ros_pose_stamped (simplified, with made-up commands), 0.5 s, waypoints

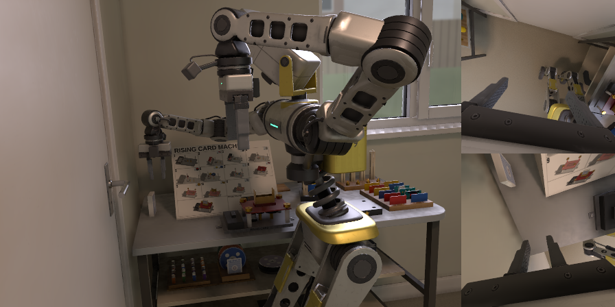R 458 -358 962, 0 0 -100, -100 10 0, 32. L 269 301 1179, 0 0 -100, 0 -100 0, 110. Base. Camera 392 1033 1293, -14 -97 -19, -99 16 -6
right_pose: {position: {x: 0.4582, y: -0.3579, z: 0.9621}, orientation: {x: -0.672, y: 0.740, z: 0.001, w: 0.001}}
right_gripper: {position: 0.0317}
left_pose: {position: {x: 0.2687, y: 0.3014, z: 1.1790}, orientation: {x: -1.000, y: 0.000, z: 0.000, w: 0.000}}
left_gripper: {position: 0.1100}
base: {forward: 0.0000, left: 0.0000, turn_left: 0.000}

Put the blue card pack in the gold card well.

right_pose: {position: {x: 0.4649, y: -0.3792, z: 0.9821}, orientation: {x: -0.677, y: 0.736, z: -0.002, w: 0.001}}
left_pose: {position: {x: 0.2681, y: 0.3016, z: 1.1791}, orientation: {x: -1.000, y: 0.000, z: 0.000, w: 0.000}}
base: {forward: 0.0003, left: 0.0000, turn_left: 0.000}
